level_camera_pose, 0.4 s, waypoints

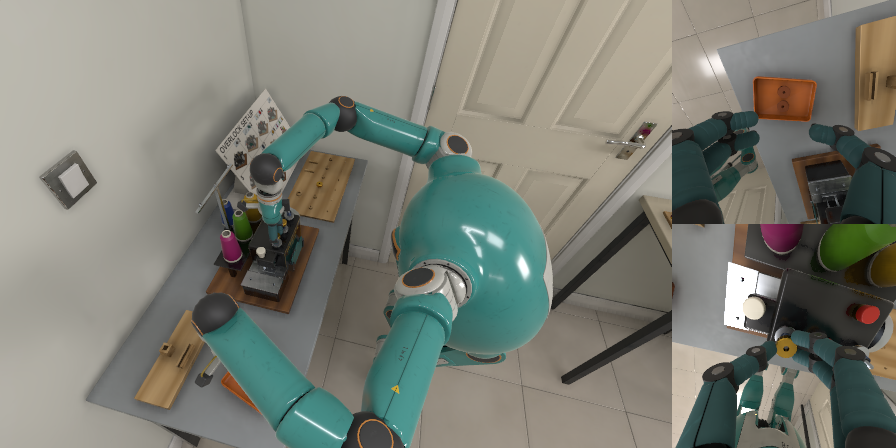R -140 728 596, -1 100 1, -9 -1 100, 15, tips 0 -16 145, 12 16 146, -12 16 146. L -176 748 250, -1 100 0, -87 0 50, 50, tips 0 34 131, 12 -33 132, -12 -33 132. Base. Camera 918, 3 75 66, 100 -4 0
R465682399499600501491499600015t500500500i500500500m500500500 L456687312499600500413500550050t500500500i500500500m500500500 B500500500

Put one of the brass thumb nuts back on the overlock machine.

R465682399499600500529500596000t500515494i500489496m500489496 L456687312499600500413500550049m500500499
